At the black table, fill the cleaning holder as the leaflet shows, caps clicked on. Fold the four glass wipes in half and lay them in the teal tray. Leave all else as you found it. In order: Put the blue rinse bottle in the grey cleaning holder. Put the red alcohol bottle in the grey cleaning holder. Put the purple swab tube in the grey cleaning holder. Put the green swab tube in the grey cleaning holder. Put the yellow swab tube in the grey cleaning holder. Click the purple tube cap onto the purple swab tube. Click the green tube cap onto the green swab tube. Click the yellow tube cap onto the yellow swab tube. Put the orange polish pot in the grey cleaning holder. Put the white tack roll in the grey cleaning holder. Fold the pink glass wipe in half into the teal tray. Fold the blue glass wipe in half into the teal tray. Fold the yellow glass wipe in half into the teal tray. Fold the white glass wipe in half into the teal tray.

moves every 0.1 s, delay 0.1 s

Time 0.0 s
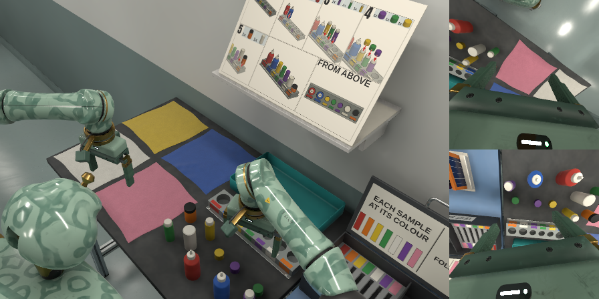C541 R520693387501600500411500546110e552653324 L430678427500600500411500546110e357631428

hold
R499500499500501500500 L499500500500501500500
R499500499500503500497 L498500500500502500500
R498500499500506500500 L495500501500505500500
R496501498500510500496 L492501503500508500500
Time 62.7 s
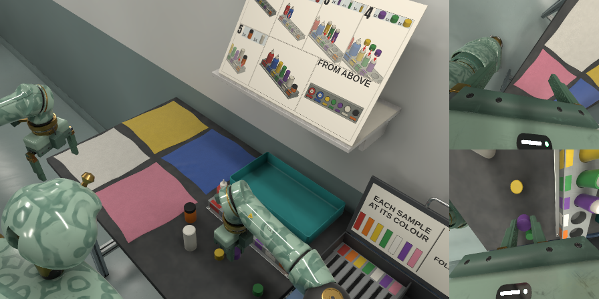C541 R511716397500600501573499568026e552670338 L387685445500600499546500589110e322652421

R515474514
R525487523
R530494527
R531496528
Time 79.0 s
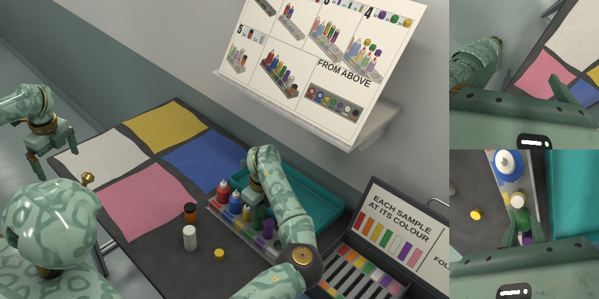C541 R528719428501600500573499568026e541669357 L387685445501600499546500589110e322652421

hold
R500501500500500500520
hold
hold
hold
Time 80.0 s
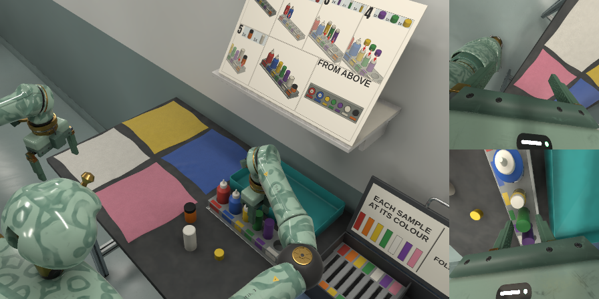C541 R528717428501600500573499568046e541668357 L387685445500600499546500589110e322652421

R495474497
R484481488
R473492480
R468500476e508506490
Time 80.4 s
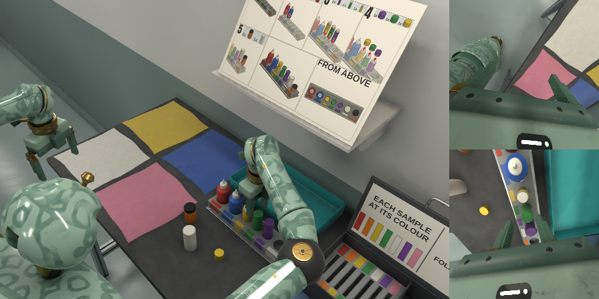C541 R523709424501600501573499568046e542664354 L387685445501600499546500589110e322652421

R465505475e507510492
R465507475e505510495
R466508476e503510497
R470517478
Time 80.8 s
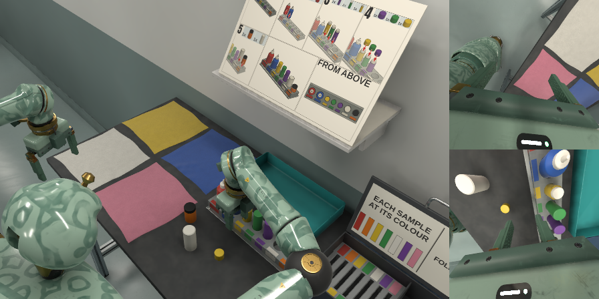C541 R508711414501600501573498568046e544668352 L387685445501600499546500589110e322652421

R476526483
R486535490
R495539496
R499538498
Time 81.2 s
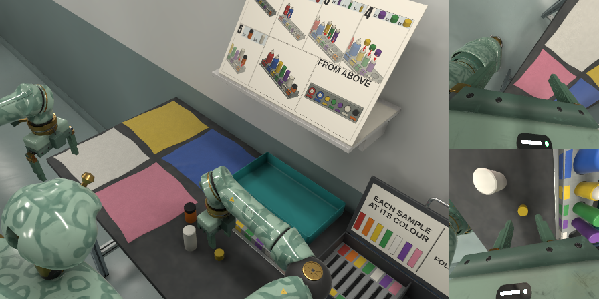C541 R500724408501600501573499568046e545677352 L387685445501600499546500589110e322652421

R500532499
R500522500
R500513500
R499505499
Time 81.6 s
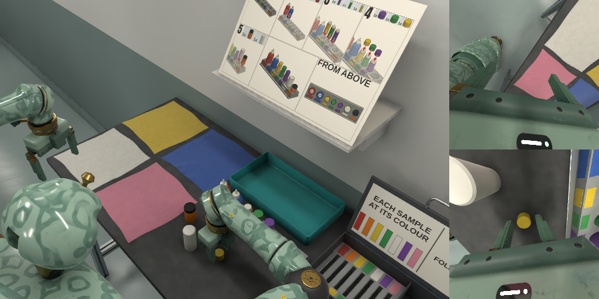C541 R500736408501600500573499568046e545683351 L387685445501600499546500589110e322652421

hold
R500500500
hold
R500499500500500500460
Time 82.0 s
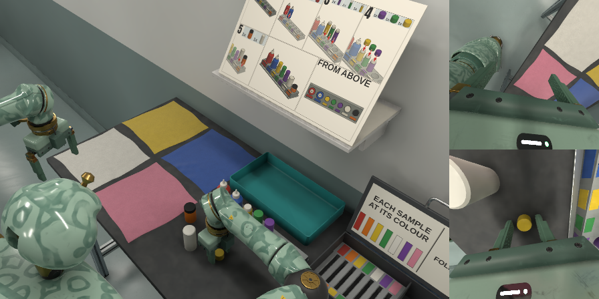C541 R500737408500600500573499568046e545684351 L387685445501600499546500589110e322652421

R500499499500500500460
R500499499500500500463
hold
hold
hold
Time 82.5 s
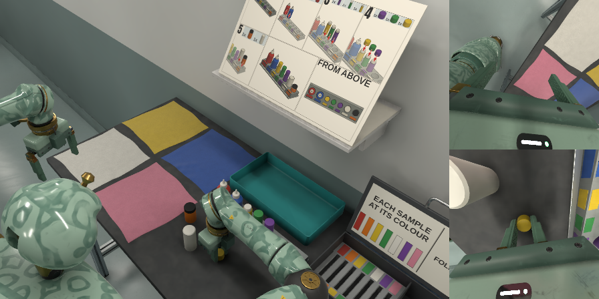C541 R500737408500600500573500568027e545683351 L387685445501600499546500589110e322652421

R499495500
R499489500
R500479499
R500470499
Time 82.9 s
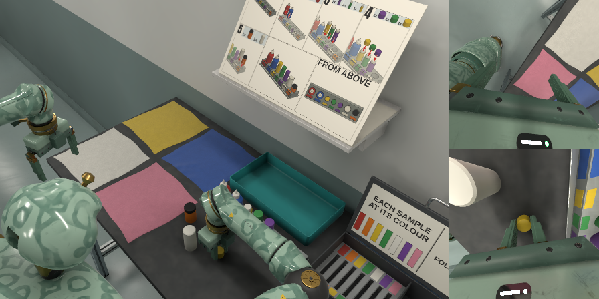C541 R500732408500600501573499568027e545681351 L387685445500600499546500589110e322652421

R500463499
R499459499
R500456501
R503460504e496478504
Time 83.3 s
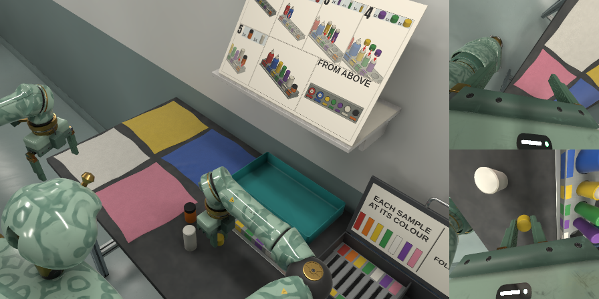C541 R500717408500600501573499568027e545673352 L387685445500600499546500589110e322652421

R512473515
R521488528
R526496534
R526498534
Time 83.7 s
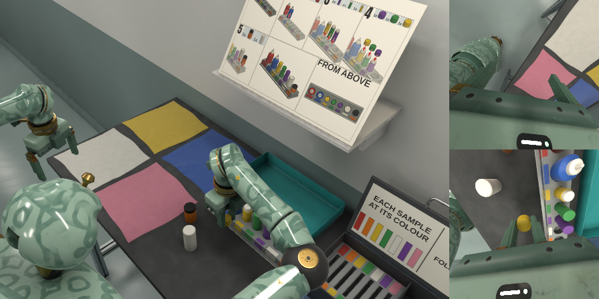C541 R508707418500600499573500568027e541664356 L387685445500600499546500589110e322652421

R526499534
R526500533
R522507528
R516513520
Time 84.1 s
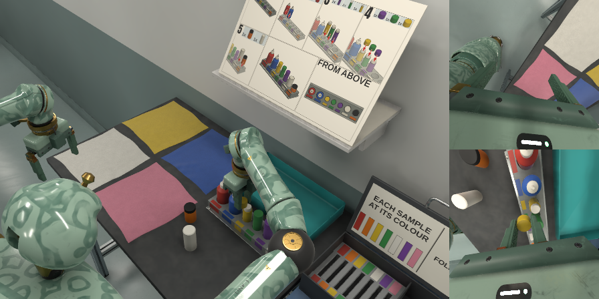C541 R518708432500600499573500568027e535663363 L387685445500600500546500589110e322652421

R509514511
R503511503
R500507500
hold
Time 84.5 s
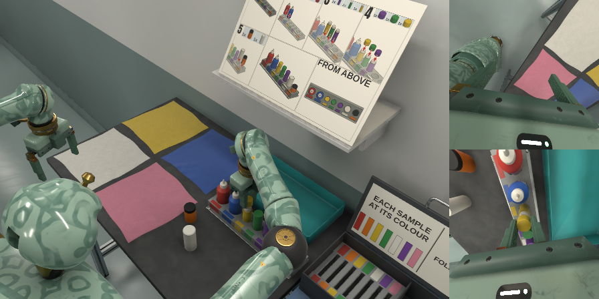C541 R521713435501600500573499568027e534665365 L387685445500600499546500589110e322652421

hold
hold
R500500499
R500501499
R500503499
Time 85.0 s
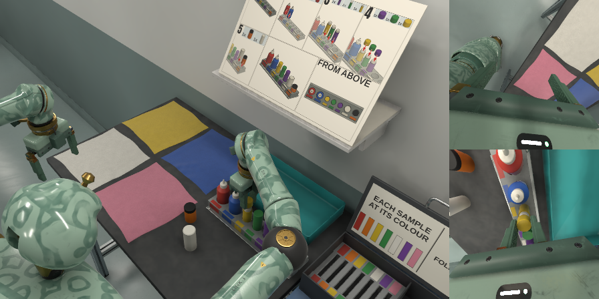C541 R521713435501600500573499568027e534665365 L387685445501600499546500589110e322652421

R500504499
R500505499
R500505500
R500504500
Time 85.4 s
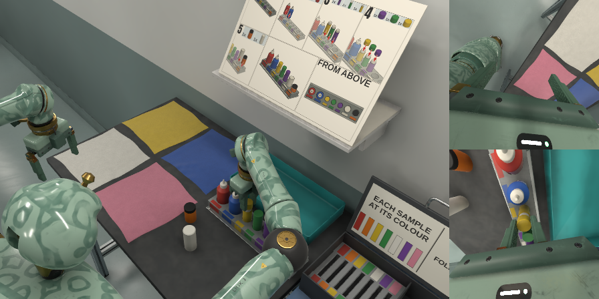C541 R521715435501600500573499568027e534667364 L387685445501600499546500589110e322652421

hold
R499500499
hold
hold
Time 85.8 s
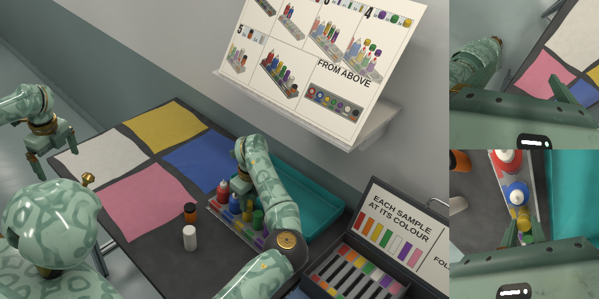C541 R521716435501600500573499568027e534667365 L387685445501600499546500589110e322652421

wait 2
R500501499
R500502499
R500503500
R500504500
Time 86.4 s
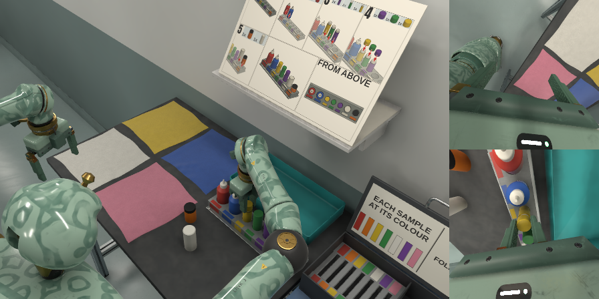C541 R521717435501600500573499568027e534668365 L387685445501600499546500589110e322652421

R500504500
R500504499
R500505499
R500507499
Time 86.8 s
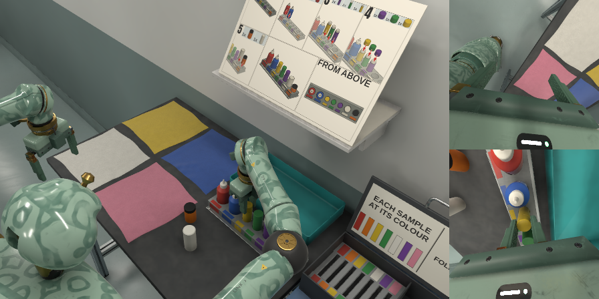C541 R521718435501600501573499568027e535669364 L387685445501600500546500589110e322652421

R500508499
R500508499
R500509499
hold
hold
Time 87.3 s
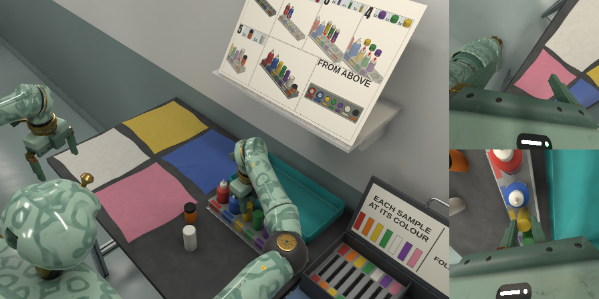C541 R521719435501600501573498568027e535669364 L387685445501600499546500589110e322652421

hold
R500508499
R500506499
R500503499
R500500499
R500497499
R500494499
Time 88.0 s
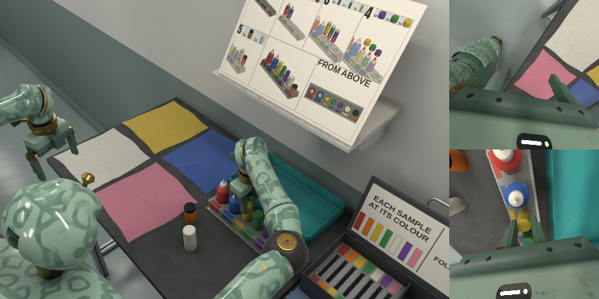C541 R521719435501600500573499568027e534668365 L387685445501600499546500589110e322652421

R499493499
R499495499
hold
hold
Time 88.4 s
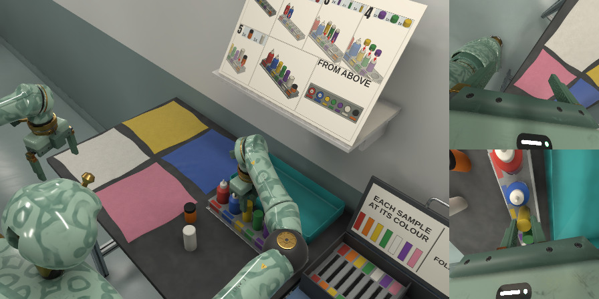C541 R521716435501600500573499568027e534667364 L387685445501600499546500589110e322652421

hold
R500501499
R500502500
R500503500
R500504499
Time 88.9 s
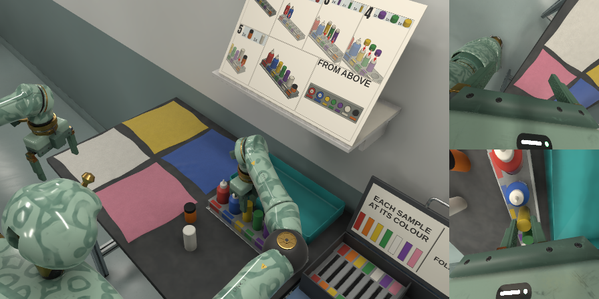C541 R521717435501600500573499568027e534668365 L387685445501600499546500589110e322652421

R500504499
hold
R500501500
hold
hold
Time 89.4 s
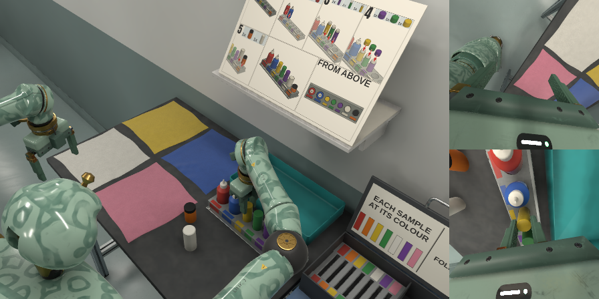C541 R521719435501600500573499568027e534668365 L387685445501600499546500589110e322652421

R500500499500500500519
hold
hold
hold
hold
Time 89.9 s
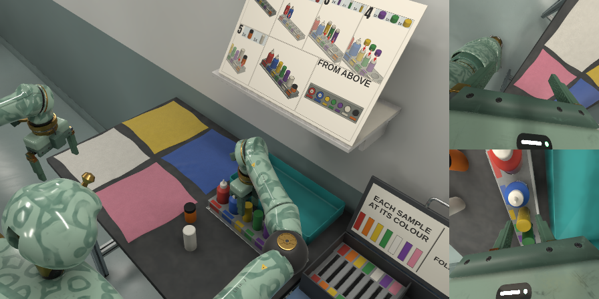C541 R521719435501600500573499568046e534669364 L387685445501600499546500589110e322652421

hold
R499495500
R499488500
R499478499
R498470499e496486502
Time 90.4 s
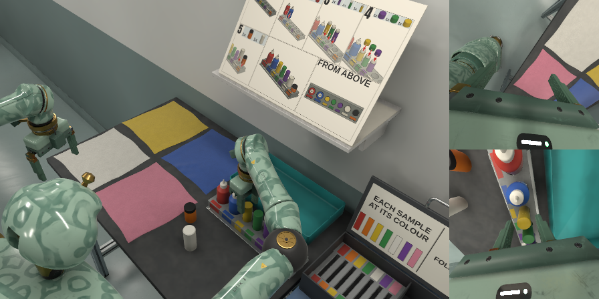C541 R521714435501600500573499568046e534665365 L387685445500600499546500589110e322652421

R489468501
R476473503500500500503
R465485505
R458496505
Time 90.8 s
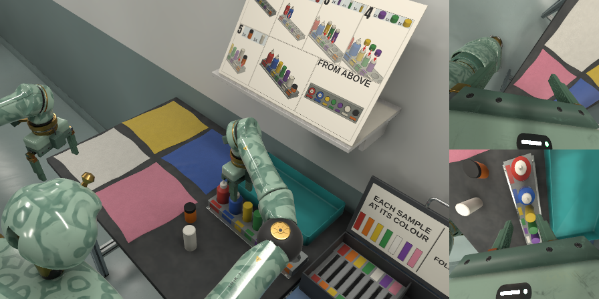C541 R513703436501600500573499568049e531660366 L387685445500600499546500589110e322652421

R455501506
R454502506500500500504
R454501506
R455502506
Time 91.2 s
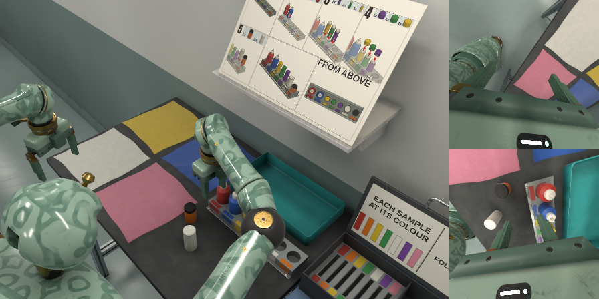C541 R491703439501600500573499568053e520660374 L387685445500600499546500589110e322652421

R460512506
R468523504
R483534502e495526507
R495541501e502531502
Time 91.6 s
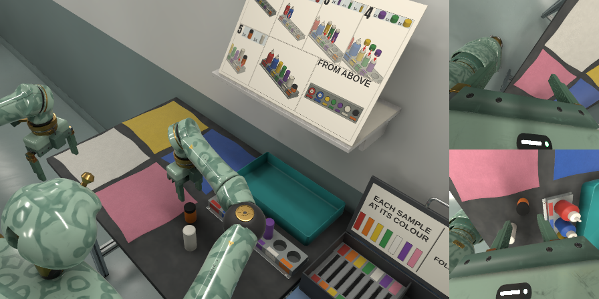C541 R477713441501600500573499568053e514667379 L387685445501600499546500589110e322652421

R500540500
R500534499
R500524499
R500514500
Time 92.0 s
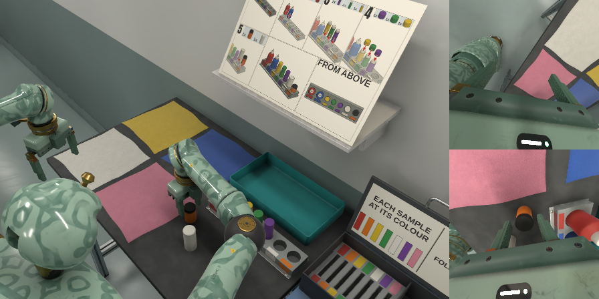C541 R477728441501600500573499568053e514677380 L387685445501600499546500589110e322652421

R500506500
R500501499
hold
hold
